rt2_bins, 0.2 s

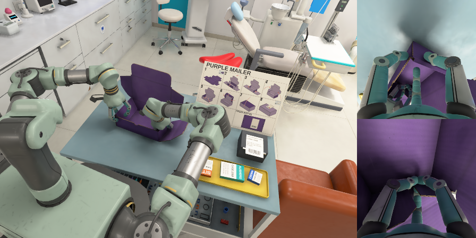R 599 -3 21, 50 1 -87, 77 -48 43, 0, tips 0 -3 144, 4 5 145, -8 8 145. L 526 201 69, 10 -7 -99, 48 88 -1, 38, tips 0 27 147, 24 -14 147, -23 -13 147. Base. Camera -110 -294 809, 69 21 -69, 37 -92 9

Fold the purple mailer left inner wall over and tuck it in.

0 128 128 128 128 128 128 193 128 128 128 128 128 128 128 128 128 130 128 128 128 128 128 213 128 128 127 127 129 128 128 128 128 128 128 128
